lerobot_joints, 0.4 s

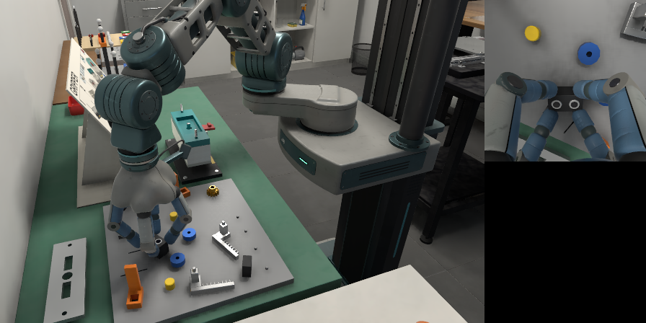R joints 33 -74 42 80 0 58 -36, 547 216 893, 0 0 -100, 22 97 0, 34, tips 0 -27 156, 27 0 157, 0 26 156, -27 0 157. Torso joints 590. Base. Camera 574 739 1359, -30 -80 -53, -93 36 -1
{"j1.pos": 33.0, "j2.pos": -74.5, "j3.pos": 41.6, "j4.pos": 80.1, "j5.pos": 0.0, "j6.pos": 58.3, "j7.pos": -35.6, "grip.pos": 21, "thumb_x.pos": 0.0, "thumb_y.pos": -26.8, "thumb_z.pos": 156.3, "index_x.pos": 26.8, "index_y.pos": 0.0, "index_z.pos": 156.8, "middle_x.pos": 0.0, "middle_y.pos": 26.4, "middle_z.pos": 156.4, "ring_x.pos": -26.6, "ring_y.pos": 0.0, "ring_z.pos": 156.8, "t1.pos": 590.5, "forward.pos": 0.0, "left.pos": 0.0, "turn_left.pos": 0.0}

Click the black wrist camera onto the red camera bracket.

{"j1.pos": 33.8, "j2.pos": -74.9, "j3.pos": 37.3, "j4.pos": 81.2, "j5.pos": -0.1, "j6.pos": 61.4, "j7.pos": -35.9, "grip.pos": 12, "thumb_x.pos": 0.0, "thumb_y.pos": -17.5, "thumb_z.pos": 152.5, "index_x.pos": 11.1, "index_y.pos": 0.0, "index_z.pos": 149.6, "middle_x.pos": 0.0, "middle_y.pos": 11.4, "middle_z.pos": 149.3, "ring_x.pos": -10.5, "ring_y.pos": 0.0, "ring_z.pos": 149.6, "t1.pos": 590.6, "forward.pos": 0.0, "left.pos": 0.0, "turn_left.pos": 0.0}
